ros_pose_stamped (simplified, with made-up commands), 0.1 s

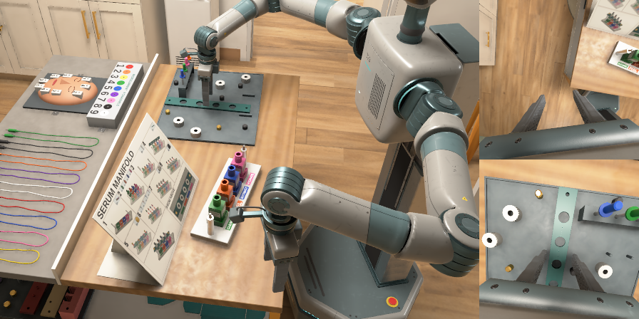R 568 -445 49, 1 0 -100, -31 -95 -1, 64. L 554 519 277, 0 0 -100, 0 -100 0, 71. Base. Camera 754 1086 1181, -15 -71 -69, -98 19 2
right_pose: {position: {x: 0.5676, y: -0.4450, z: 0.0492}, orientation: {x: -0.987, y: 0.159, z: -0.006, w: 0.002}}
right_gripper: {position: 0.0641}
left_pose: {position: {x: 0.5537, y: 0.5188, z: 0.2774}, orientation: {x: 1.000, y: 0.000, z: -0.001, w: 0.000}}
left_gripper: {position: 0.0706}
base: {forward: 0.0000, left: 0.0000, turn_left: 0.000}

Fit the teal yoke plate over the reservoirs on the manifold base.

right_pose: {position: {x: 0.5683, y: -0.4429, z: 0.0484}, orientation: {x: -0.987, y: 0.159, z: -0.006, w: 0.002}}
left_pose: {position: {x: 0.5536, y: 0.5185, z: 0.2776}, orientation: {x: 1.000, y: 0.000, z: -0.001, w: 0.001}}
base: {forward: 0.0001, left: 0.0000, turn_left: 0.000}
